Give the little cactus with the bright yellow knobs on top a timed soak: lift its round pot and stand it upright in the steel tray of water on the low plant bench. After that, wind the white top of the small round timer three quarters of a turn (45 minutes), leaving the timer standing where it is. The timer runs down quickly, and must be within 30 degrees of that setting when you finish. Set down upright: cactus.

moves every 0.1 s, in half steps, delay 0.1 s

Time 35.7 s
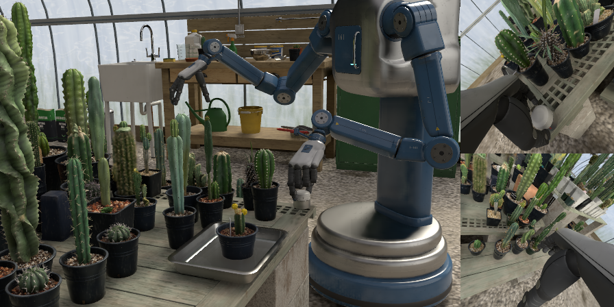C513 R450574861501600500407501464136t521485675i530648677m506649678r482650673l460647646e567569897 L562645704503600499554499584047t521480676i522387678m508438606r486443594l470445584e678604684

L502500501494472498500
hold
hold
hold
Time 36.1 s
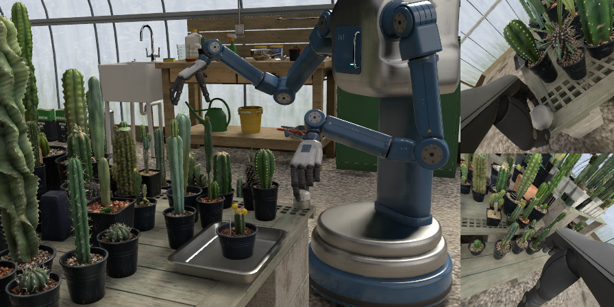C513 R450574861501600500407501464136t521485675i530648677m506649678r482650673l460647646e567569897 L562645704504600497543501590047t521480676i522387678m508438606r486443594l470445584e676605690

Lt500497500i500502500
Lt500495500i500505500
hold
Lt500495500i500505500
Li500504500
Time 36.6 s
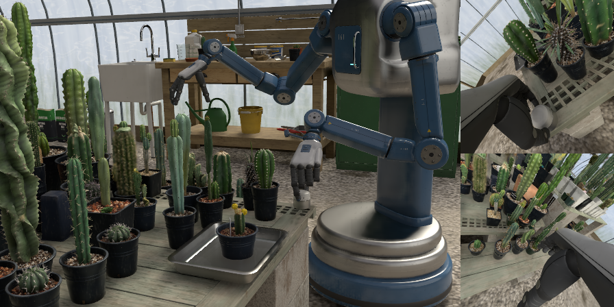C513 R450574861501600500407501464136t521485675i530648677m506649678r482650673l460647646e567569897 L562645704504600497543501590041t521476676i522391678m508438606r486443594l470445584e676605691

Lt500501500i500504500
Li499504500
Li499504500
Lt500493500i500505500m500500499
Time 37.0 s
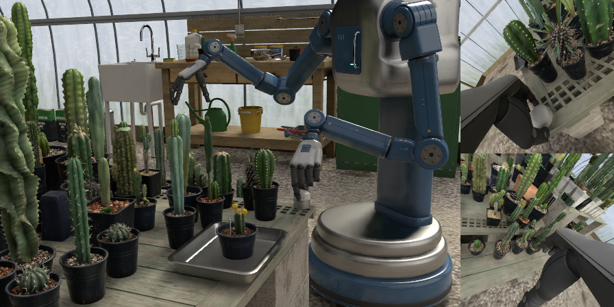C513 R450574861501600500407501464136t521485675i530648677m506649678r482650673l460647646e567569897 L562645704504600497543501590039t521477676i521394678m508438606r486443594l470445584e676605691

Lt501483498i502514497m500500496r500500496l500499497
Lt502474496i503523495m500500495l501500496
Lt502474495i503524494m500500495r500500496l501499496
L501500498t502473495i502526494m500500496r500500496l501499496
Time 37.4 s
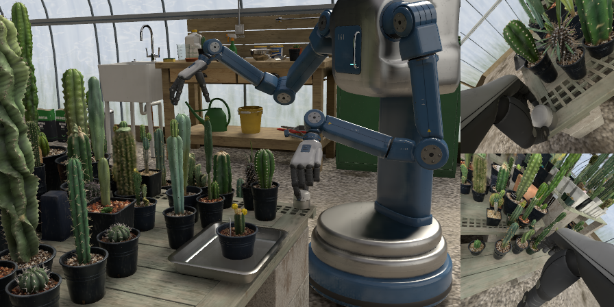C513 R450574861501600500407501464136t521485675i530648677m506649678r482650673l460647646e567569897 L562645704504600497543501590035t521473676i522397678m509438601r486443590l470444581e676605691

L501508498m501500496r499500496
L501516498m501500496r499500496l500499497
L503522497i504525494m500500496r500499496l500499497
L503524497t503473495m500500496r500499496l500499497e500500494
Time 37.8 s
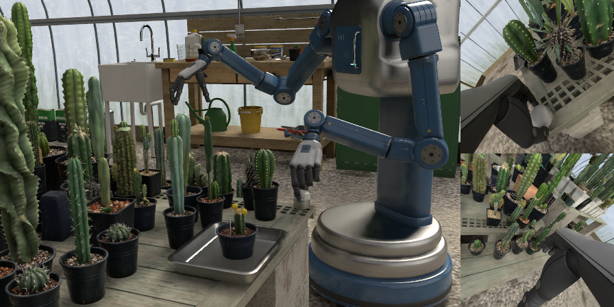C513 R450574861501600500407501464136t521485675i530648677m506649678r482650673l460647646e567569897 L562645704504600498543500590034t520473676i520397677m509438596r486443586l470443577e676605691

L503524497m500500496r500499496l500499497
Lm500500496l500499497
Li503524495m500499497r500498498
hold
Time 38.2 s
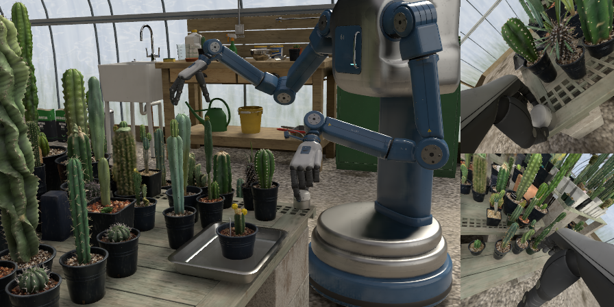C513 R450574861501600500407501464136t521485675i530648677m506649678r482650673l460647646e567569897 L562646704504600497543501590035t520474676i521398677m509438591r486442581l469441573e675605690

L504516499501504498500
L504516499501516498500m500499499r499498498l500499499
L504516499500530500500
L502516499500546500500
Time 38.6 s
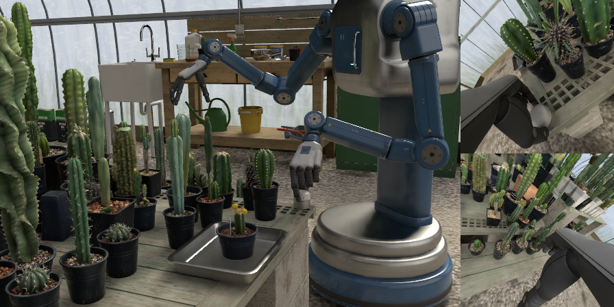C513 R450574861501600500407501464136t521485675i530648677m506649678r482650673l460647646e567569897 L562646704504600497549500587035t520474676i521398677m509436589r486440580l469441572e677604686

L503516497500556500500e527472404
L503516497500562500500e524464392
L503516497500562500500e520460391
L505516497500562500500e516456392
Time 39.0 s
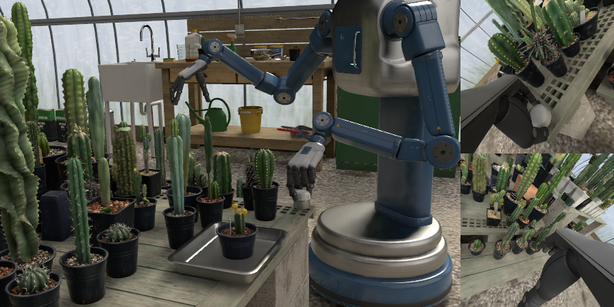C513 R450574861501600500407501464136t521485675i530648677m506649678r482650673l460647646e567569897 L562646704503600495579500561036t520474676i521398677m509436589r486439579l469440572e681598666

L503516497502560501500e509452392
L503516497502560501500e504446395
L503516497502562501500
L505516497502562501500
